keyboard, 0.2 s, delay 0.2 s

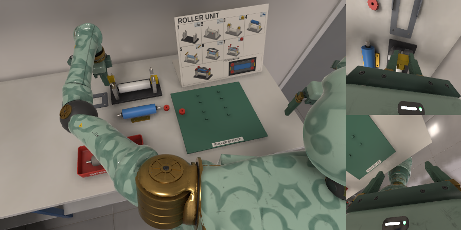R 426 517 325, 0 100 0, 99 0 -16, 110. L -275 618 553, 0 100 0, -22 0 97, 27. Base. Camera 1584, 0 85 53, 100 0 0

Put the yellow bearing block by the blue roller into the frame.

L> f1 x10
